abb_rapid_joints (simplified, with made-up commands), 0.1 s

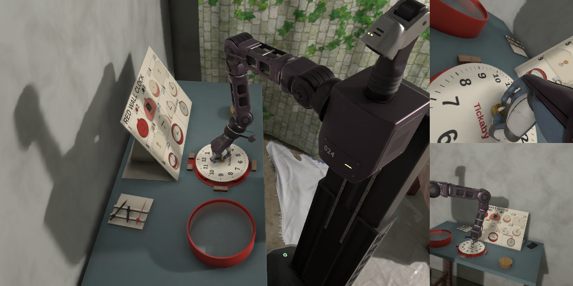R joints -3 88 -87 103 113 41 -22, 173 -422 27, 0 0 -100, 99 -10 0, 13, tips 14 21 90, 14 57 91, 6 37 56, -8 35 48, -18 34 44. Torso joints 887. Base. Camera 757 319 1092, -42 -56 -72, -81 59 1
MoveAbsJ [-2.8,87.8,-87.3,102.9,113.3,41.4,-22.4], v10, fine, tool0;
g_MoveTo 13.4;
Set_thumb [13.6,20.6,90.3];
Set_index [14.4,56.6,90.8];
Set_middle [5.7,36.6,56.0];
Set_ring [-8.1,35.3,48.5];
Set_little [-18.3,34.3,44.2];
Set_torso [886.8];
Set_base [0.0,0.0,0.0];

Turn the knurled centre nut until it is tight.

MoveAbsJ [-2.1,88.4,-86.4,95.9,84.0,34.5,-11.7], v300, fine, tool0;
g_MoveTo 13.2;
Set_thumb [13.6,21.3,90.1];
Set_index [13.9,57.4,91.8];
Set_middle [5.7,36.6,61.0];
Set_ring [-8.1,34.3,53.5];
Set_little [-18.3,33.3,47.2];
